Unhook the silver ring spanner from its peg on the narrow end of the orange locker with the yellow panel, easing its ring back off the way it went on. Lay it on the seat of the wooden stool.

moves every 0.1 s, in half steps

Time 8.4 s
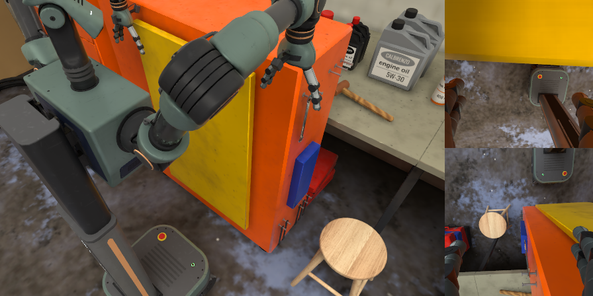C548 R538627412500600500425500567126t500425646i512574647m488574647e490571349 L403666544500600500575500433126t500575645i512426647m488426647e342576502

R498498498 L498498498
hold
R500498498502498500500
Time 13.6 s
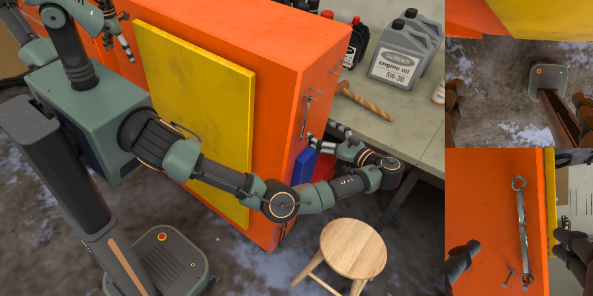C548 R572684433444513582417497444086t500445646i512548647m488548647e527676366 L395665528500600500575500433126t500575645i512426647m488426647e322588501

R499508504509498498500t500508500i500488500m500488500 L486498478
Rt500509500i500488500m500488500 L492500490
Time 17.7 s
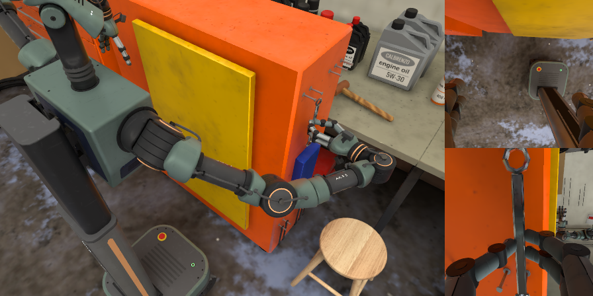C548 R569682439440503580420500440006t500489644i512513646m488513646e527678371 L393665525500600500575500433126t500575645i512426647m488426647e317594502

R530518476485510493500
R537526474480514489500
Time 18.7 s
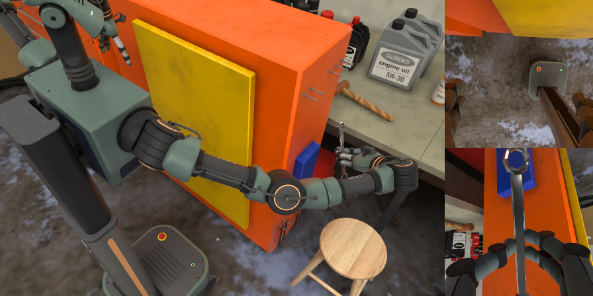C548 R593701425471554579406498467006t500489644i512513646m488513646e531670367 L393665525500600500575500433126t500575645i512426647m488426647e318594502

R540532478469516483500t500527484m500475487
R539532480467516482500
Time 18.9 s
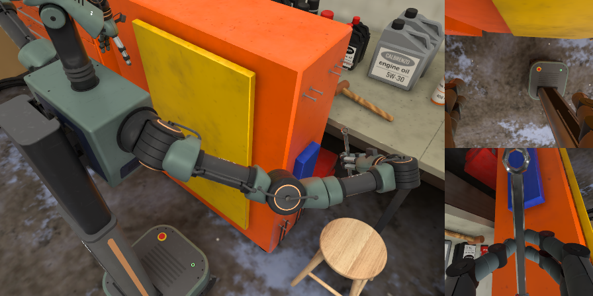C548 R598705422479564574404500473006t500489644i512513646m488513646e531669367 L393665525500600500575500433126t500575645i512426647m488426647e318594502

R539532482467518484500
R537528484469518485500
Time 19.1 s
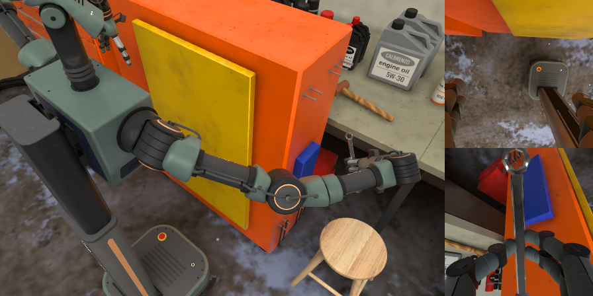C548 R603709420488574567402503479006t500489644i512513646m488513646e531670368 L393665525500600500575500433126t500575645i512426647m488426647e318594502

R537528482469516483500
R535530481469516483500
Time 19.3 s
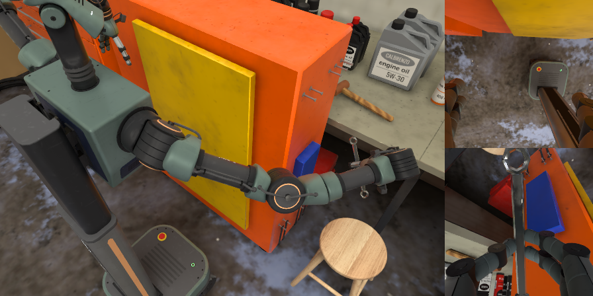C548 R607713418496581558402507484006t500489644i512513646m488513646e531670369 L393665525500600500575500433126t500575645i512426647m488426647e318594502

R535528483471518483500
R532526485471518485500
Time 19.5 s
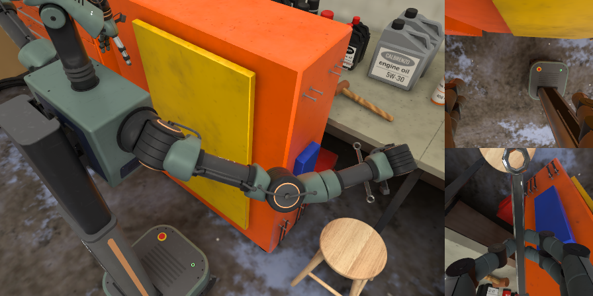C548 R611716416505587549401512489006t500489644i512513646m488513646e531671370 L393665525500600500575500433126t500575645i512426647m488426647e318594502

R532526485469518483500
R530524486469518483500
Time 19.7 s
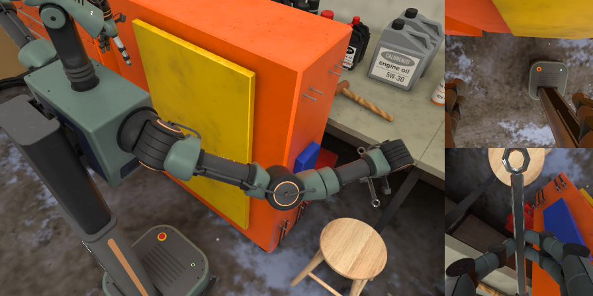C548 R615720414513591538402517494006t500489644i512513646m488513646e531672372 L393665525500600500575500433126t500575645i512426647m488426647e317594502

R525524487469518483500
R523520487471518483500
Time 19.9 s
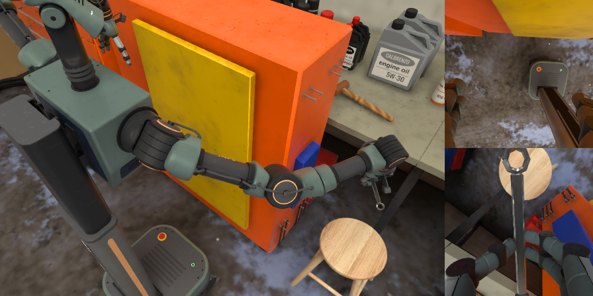C548 R618722413519594530402521498006t500489644i512513646m488513646e530674375 L393665525500600500575500433126t500575645i512426647m488426647e317594502

R517516488474516486500
R512512491480512489500
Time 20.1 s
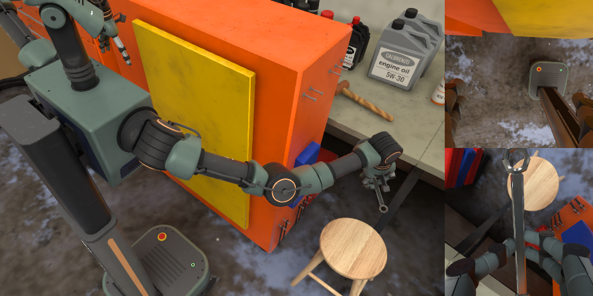C548 R621725411527595516404527502006t500489644i512513646m488513646e529675377 L393665525500600500575500433126t500575645i512426647m488426647e317594502

R508506494486508491500
R503504497491506494500
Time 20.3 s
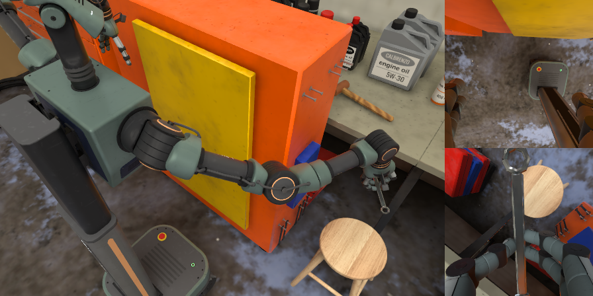C548 R623726410531595510405531504006t500489644i512513646m488513646e529676379 L393665525500600500575500433126t500575645i512426647m488426647e317594502

hold
R498496500498500500500
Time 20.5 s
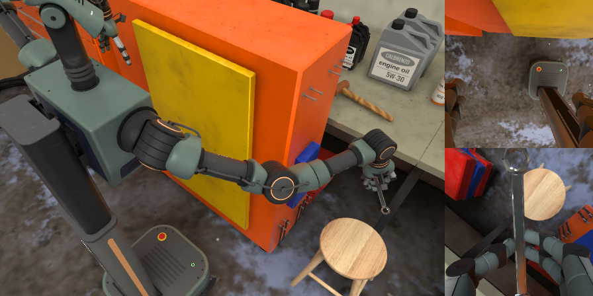C548 R623726410532594508405532504006t500489644i512513646m488513646e529677379 L393665525500600500575500433126t500575645i512426647m488426647e317594502

hold
hold
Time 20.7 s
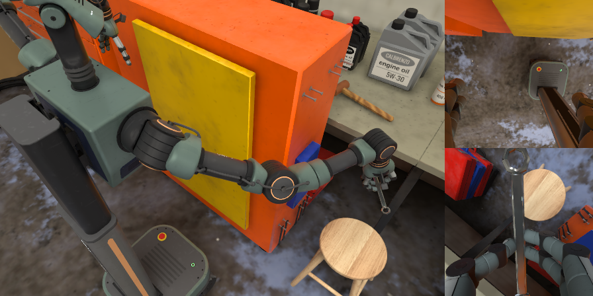C548 R623726410532594507405532504006t500489644i512513646m488513646e529676380 L393665525500600500575500433126t500575645i512426647m488426647e317594502

R496498499 L496500499
R496504499 L496506499
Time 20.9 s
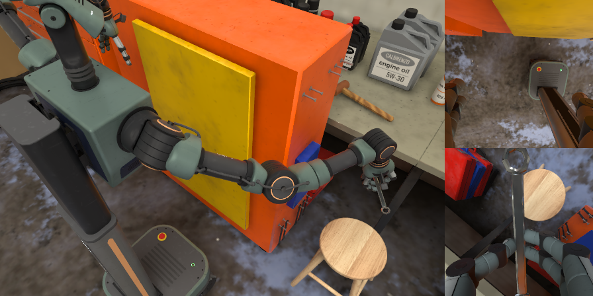C548 R623726410532594507405532504006t500489644i512513646m488513646e529676380 L393665525500600500575500433126t500575645i512426647m488426647e317594502

R498510498t500526485i500474486e502512502 L496512499e502510498
R498516498e502520502 L496518499e505514495
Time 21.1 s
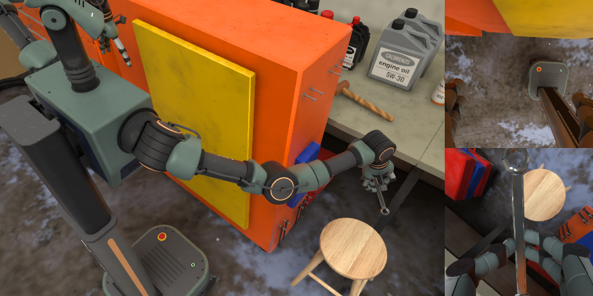C548 R623728410532594507405532504006t500489644i512513646m488513646e529677380 L393667525500600500575500433126t500575645i512426647m488426647e317596503

R498522500e502528502 L498524498e503520495
R498526500e502530502 L498530498e502528498
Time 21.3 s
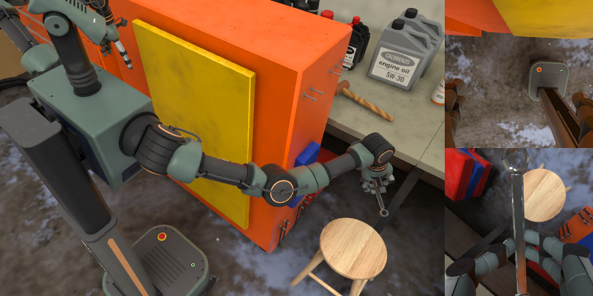C548 R623730410532594507405532504006t500489644i512513646m488513646e529680380 L393669525500600500575500433126t500575645i512426647m488426647e317598502

R496534499e500538502 L496538499e502536500
R496540499e500540502 L496542499e502542502
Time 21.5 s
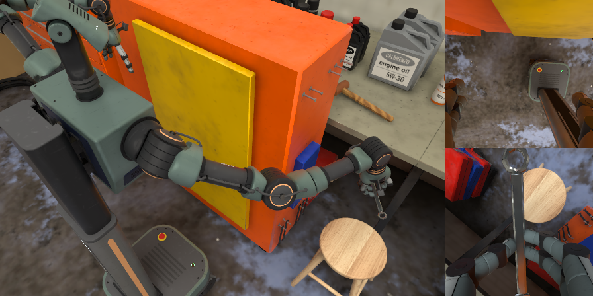C548 R623736410532594507405532504006t500489644i512513646m488513646e529685380 L393675525500600500575500433126t500575645i512426647m488426647e317602503

R498546500e499542504 L496548499e498550508
R498548500e501542504 L496550499e498550508
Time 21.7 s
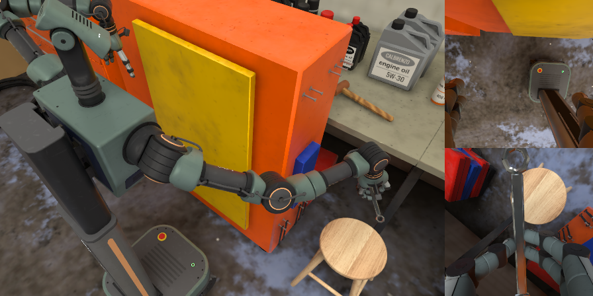C548 R623741410532594507405532504006t500489644i512513646m488513646e529689380 L393680525500600500575500433126t500575645i512426647m488426647e317608503

R498542500e502542502 L496544499e502544502
R496538499e500542502 L496542499e502540500
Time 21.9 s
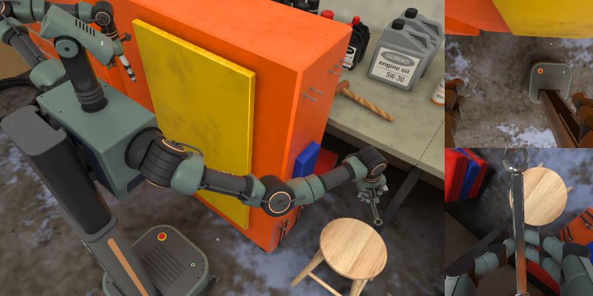C548 R623746410532594507405532504006t500489644i512513646m488513646e529694380 L393685525500600500575500433126t500575645i512426647m488426647e317613504

R497538497e502540502 L497540497e502538498
R498538498e502540502 L496538499e502536498
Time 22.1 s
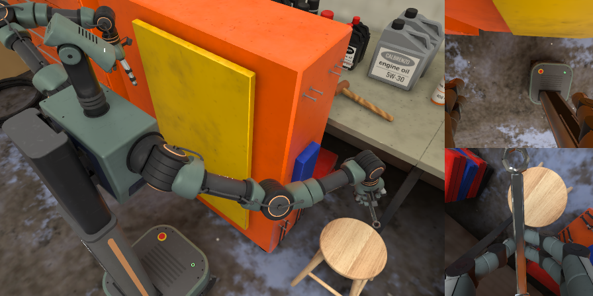C548 R623751410532594507405532504006t500489644i512513646m488513646e529698380 L393690525500600500575500433126t500575645i512426647m488426647e317618504

R498538500e502542502 L496540499e502538498
R498538500e502542502 L498542500e502540500
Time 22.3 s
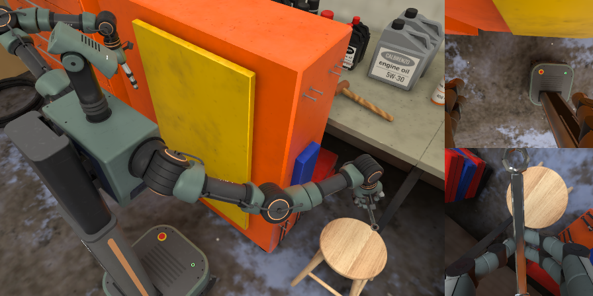C548 R623755410532594508405532504006t500489644i512513646m488513646e529703380 L393694525500600500575500433126t500575645i512426647m488426647e317622504

R498540500e502542502 L496544499e502542500
R498542500e502544502 L496544499e502542500
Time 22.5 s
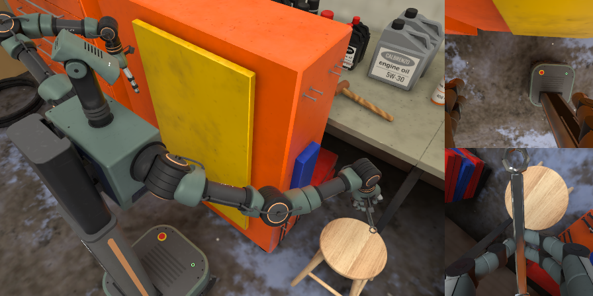C548 R623760410532594507405532504006t500489644i512513646m488513646e529707380 L393699525500600500575500433126t500575645i512426647m488426647e317627504

R498542500e500544502 L496544499e502544500
R496538499e500542502 L498540500e502538498
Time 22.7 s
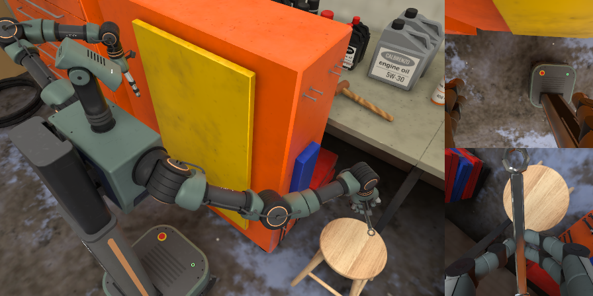C548 R623764410532594508405532504006t500489644i512513646m488513646e529712380 L393703525500600500575500433126t500575645i512426647m488426647e317632504

R496536499e500540502 L497538497e502536498
R498536498e502540502 L497538497e502536498
